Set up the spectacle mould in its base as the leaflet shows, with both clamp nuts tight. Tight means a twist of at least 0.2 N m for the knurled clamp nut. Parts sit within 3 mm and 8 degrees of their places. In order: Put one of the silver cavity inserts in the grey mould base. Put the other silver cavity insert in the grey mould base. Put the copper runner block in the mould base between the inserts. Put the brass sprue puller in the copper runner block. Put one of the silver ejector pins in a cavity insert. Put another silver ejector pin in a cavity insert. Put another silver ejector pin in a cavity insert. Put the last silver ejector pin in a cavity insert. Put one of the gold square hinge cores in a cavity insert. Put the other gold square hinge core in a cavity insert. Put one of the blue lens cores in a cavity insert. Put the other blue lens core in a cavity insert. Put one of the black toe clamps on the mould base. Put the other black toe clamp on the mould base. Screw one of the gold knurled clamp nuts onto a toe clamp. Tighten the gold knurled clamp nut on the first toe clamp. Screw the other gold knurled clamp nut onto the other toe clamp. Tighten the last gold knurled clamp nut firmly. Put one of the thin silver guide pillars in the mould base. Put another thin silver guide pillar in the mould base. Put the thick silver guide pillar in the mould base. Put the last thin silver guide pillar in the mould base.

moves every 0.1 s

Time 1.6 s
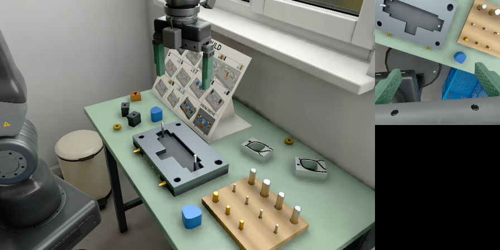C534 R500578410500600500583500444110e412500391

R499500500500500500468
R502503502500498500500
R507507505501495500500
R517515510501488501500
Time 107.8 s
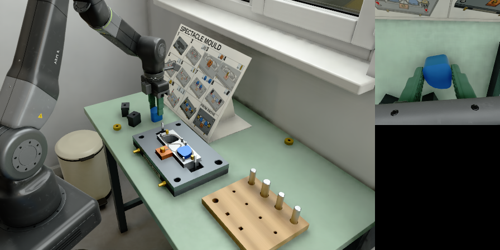C534 R475649494500600500561500421040e434522448

R500482499
R501468497501503500500
R502459492501508500500
R506465478500521500500
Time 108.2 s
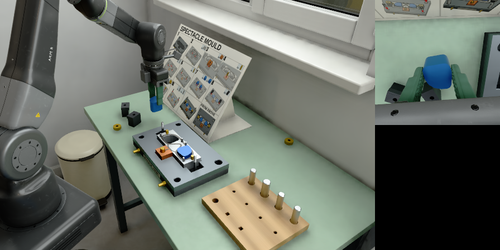C534 R476635492500600501554500416040e431516440

R511477466499534500500
R513485459500540500500
R513487458500541500500
R513488458500541500500
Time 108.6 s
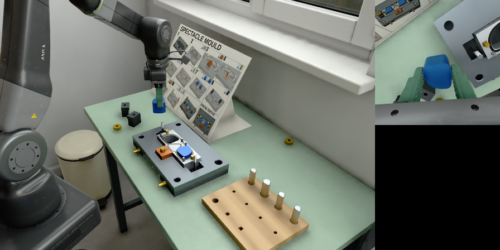C534 R481629475500600500498500400040e430510428

R513489459499541500500
R513489458499541500500
R513488458500542500500
R512488458500542500500
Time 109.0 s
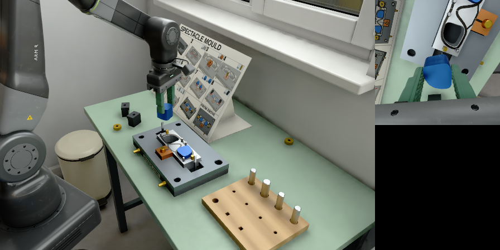C534 R487625457500600501440500420040e429506418

R511492461500539500500
R509510471499529500500
R505529483499517500500
R502531493499508500500
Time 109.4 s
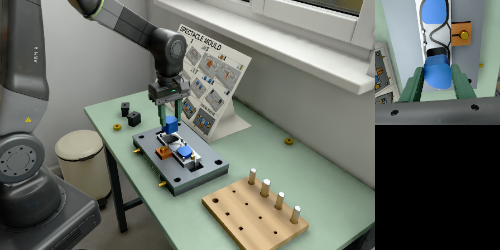C534 R490631447499600500415499447040e432506415

R500521498
R499510499
hold
hold
hold
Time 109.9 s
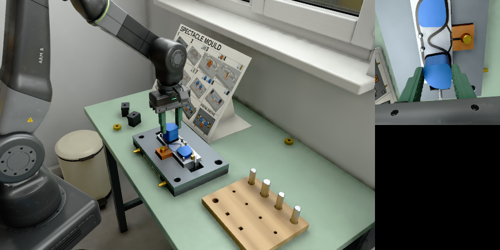C534 R490635446499600500414499448040e436508417

R500501500501500500500
R500503499
R500503499
R499502499
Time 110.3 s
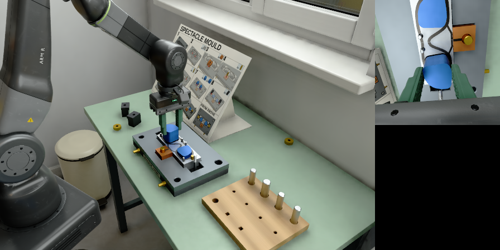C534 R491637446499600500414500448040e436509418

R499503499
R499503500
hold
hold
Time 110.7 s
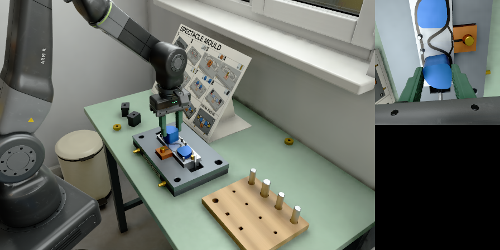C534 R490638446499600500414500448040e437509419

R499499499
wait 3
R499505500
R499511500
R500514500
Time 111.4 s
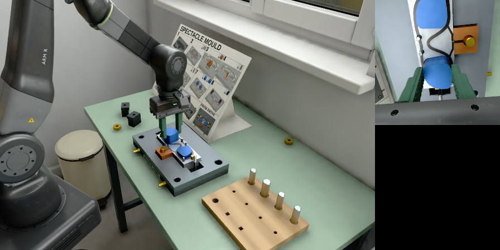C534 R490641446499600500414500448040e439510420

R500512499
R499506499
hold
hold
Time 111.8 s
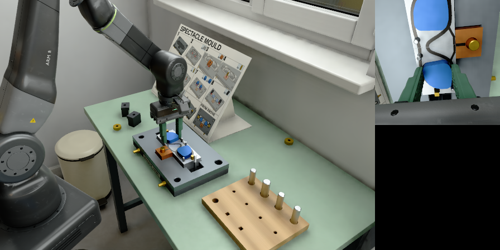C534 R490644446499600500414500448040e441511422

R499500500500500499514
R499500500500500499508
hold
hold
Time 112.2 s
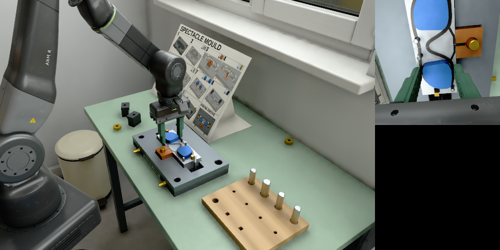C534 R490644446500600500415500448048e440511422

hold
hold
hold
hold
R500493499
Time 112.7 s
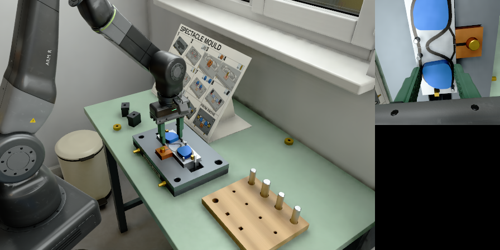C534 R490644446500600500414500448048e440511422

R499485500
R496475503500499500500
R491471509500497500514
R481479521500493500500
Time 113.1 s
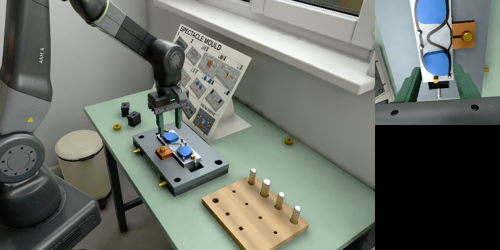C534 R489635448500600500416500447048e434508418

R471491532500489500500
R466497537500488500500
R466498537500488500500
R466498537500487500500
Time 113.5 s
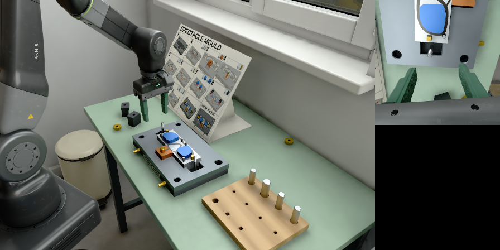C534 R478633461501600500424500435062e427507421

R466498538500487501500
R466498538500487501500
R468500537501488500500
R472508530501490500500
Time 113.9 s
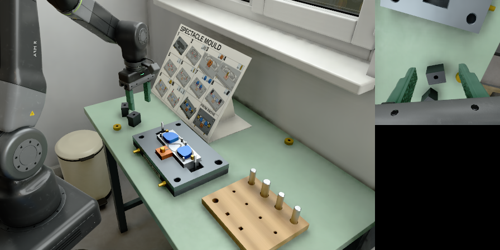C534 R462632479501600500439500420062e421508427

R479516523500492500500
R489519513
R496517504501498501500
R500509499
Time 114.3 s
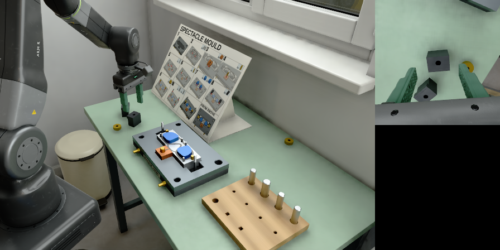C534 R456639486500600500446500416062e421511435

R500503498
hold
hold
R499504499
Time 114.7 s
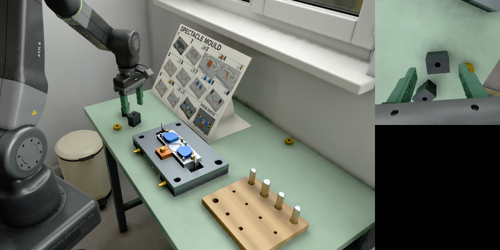C534 R456640485500600500446500416062e421512435

R499511499
R499519499
R499522499
R499517499
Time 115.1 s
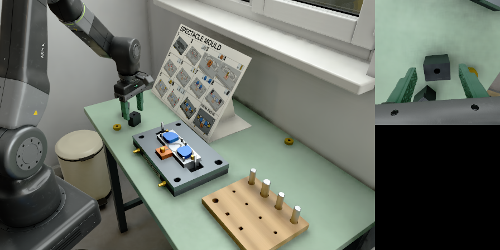C534 R456647485500600500446500416062e423515440

R500510499
hold
hold
hold
R500499499500500500460
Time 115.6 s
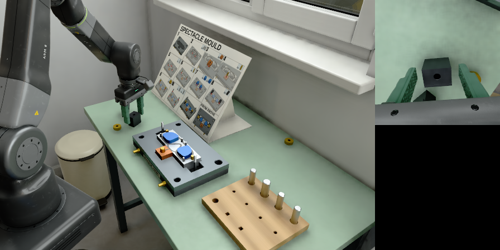C534 R456650485500600500446500416062e423516442

R500500499500500500460
R499500499500500500460
hold
R500499499500500499460
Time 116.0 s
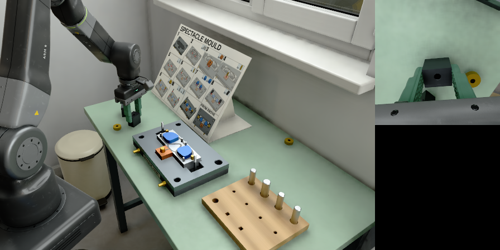C534 R456650485500600500446500416039e423516442

R500499500500500499490
R500499500500500500490
R500499499500500500490
hold
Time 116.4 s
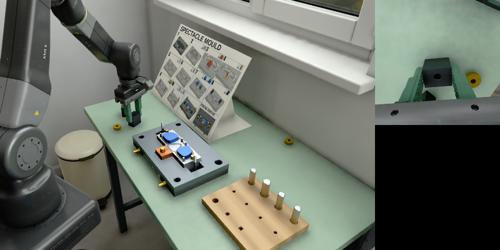C534 R456650485500600500446500416039e423516443

hold
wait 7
R500491499
R500481498
R500467498
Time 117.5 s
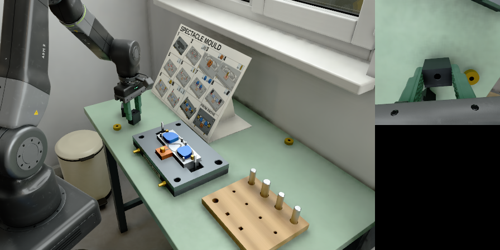C534 R456647485501600500446500416039e422514440

R503457496500501500500
R511458485500503500500
R521468472500505500500
R528480463500507500500
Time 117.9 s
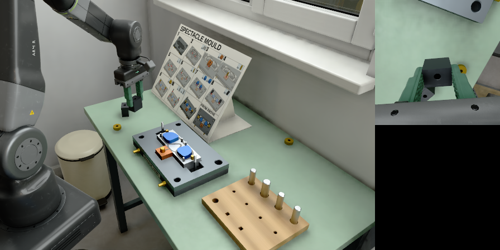C534 R460631479501600500443501418039e420507426

R531489459500508500500
R532493457499508500500
R533493457499508500500
R533493457500508500500
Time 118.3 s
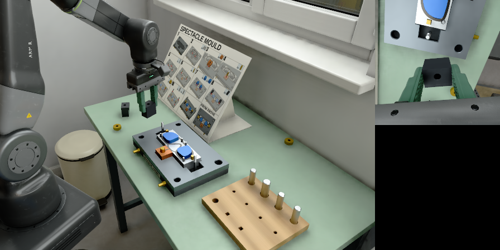C534 R472627464500600500434500424039e424505416

R532494457500508499500
R532494457499508499500
R533493457499508499500
R533493457499508500500
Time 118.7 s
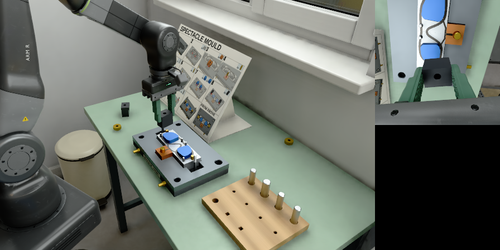C534 R488624443500600500425500434039e427504409

R532494457499508500500
R533494457500508499500
R532495458500508499500
R528503463499507500500
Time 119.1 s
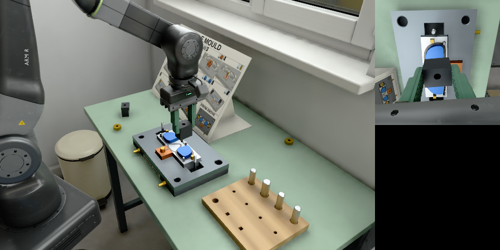C534 R500622427500600501418501442039e433504404

R522513471499505500500
R513518484499503499500
R504517495
R500510500
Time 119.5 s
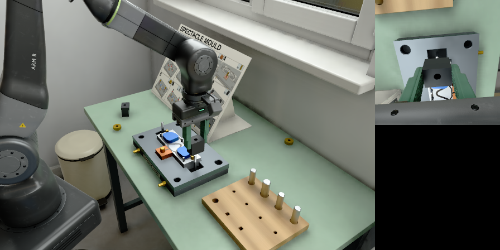C534 R508628417501600499415500448039e440507405

hold
R499500500
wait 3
R498499500
R498499501
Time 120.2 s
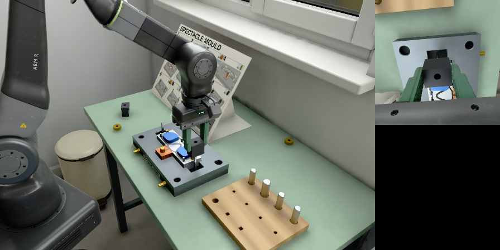C534 R508629417501600499415500448039e441507405

hold
hold
hold
R499501500501500500500
R500503501
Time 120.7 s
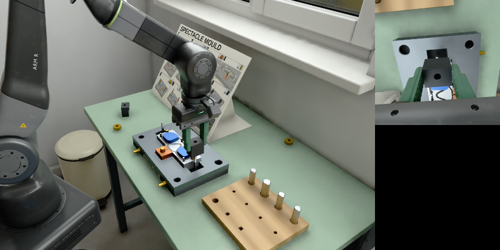C534 R508629418501600499415500448039e441507405

R500504501501501500500
R499503501
R499503500
R499503500
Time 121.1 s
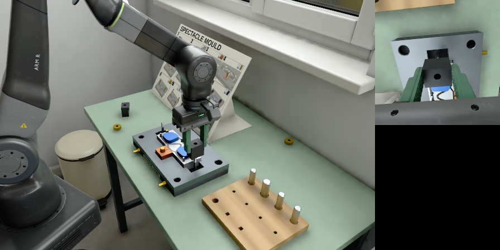C534 R508631418501600501414501448039e442508406

hold
hold
hold
R499506500
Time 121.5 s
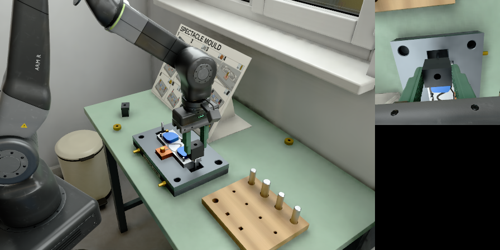C534 R508632418501600501414501448039e443508406

R499513500
R499519500
R499521500
R499518500
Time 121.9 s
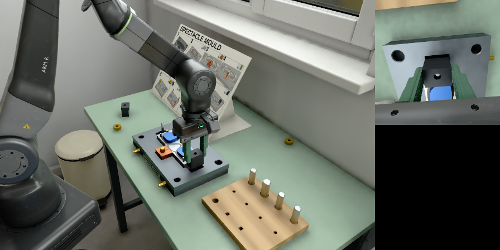C534 R508640418500600501414501448039e448510408

R499513500
R499510500
R499509500
R500506499
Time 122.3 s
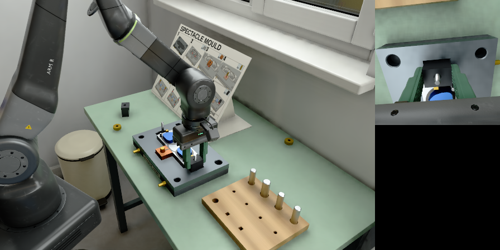C534 R508645418500600501414501448039e452513410

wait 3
R499500500500500500515
R499500500500500500508
hold
hold
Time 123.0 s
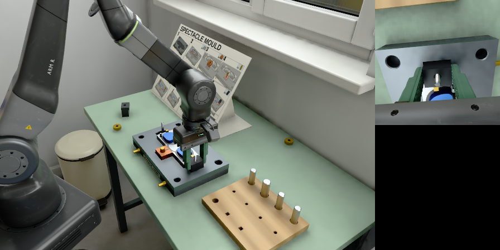C534 R508645418500600501414500448048e452513410

hold
hold
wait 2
R499492500
R499483500
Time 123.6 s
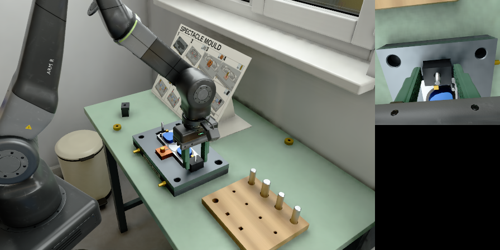C534 R508643418500600501414501448047e451512410

R497472502500499500500
R493468507500497500515
R482477522500491500500
R472490537500486500500
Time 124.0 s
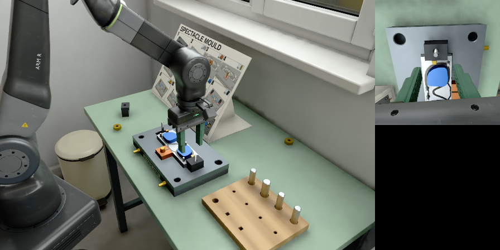C534 R503633424500600501419501441057e442508408

R466497544500484500500
R466498544500483500500
R466499544500483500500
R466499545500483500500
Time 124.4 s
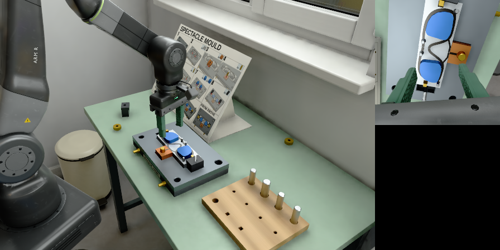C534 R489632443501600500437501423062e433506413

R466499545500483501500
R466499544501483501500
R466500544501483500500
R466499545501483500500
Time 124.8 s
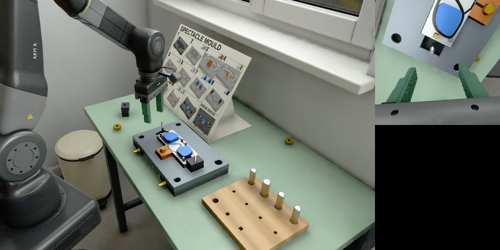C534 R475632462501600500458500409062e427506419

R466499545500483501500
R466499545500483501500
R466500545501483500500
R466499544501483500500
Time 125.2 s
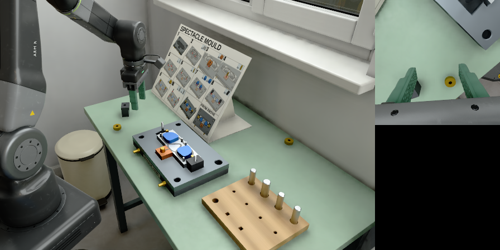C534 R460632481501600500482500402062e421508427

R466499544500483501500
R467500544500483501500
R471508539500485500500
R476515531501488500500
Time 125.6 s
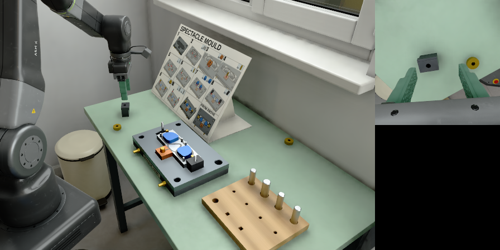C534 R447634499501600499505499400062e416512437

R486519518501493501500
R496518506
R501511499
hold
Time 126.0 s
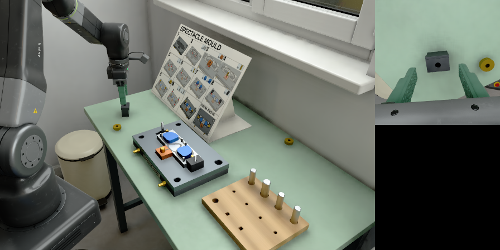C534 R445640502500600500509500400062e416515444

hold
hold
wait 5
R500505499500499500500
R499512499500498499500
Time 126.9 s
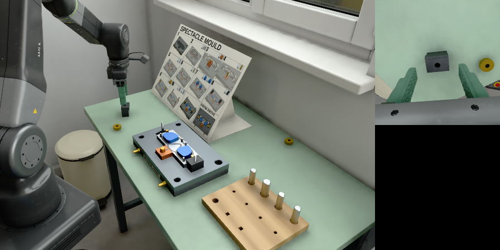C534 R445641502500600500509500400062e416516444

R499519499
R499522499500499500500
R500517499
R500509499
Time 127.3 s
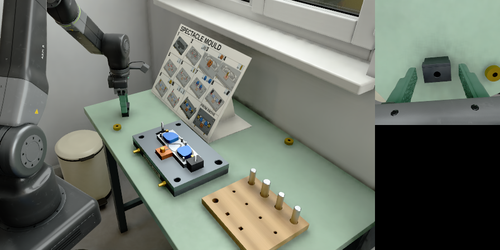C534 R445649502500600500511500401062e417519449

R500503499
hold
hold
R500499499500500500460
R500499499500500500460
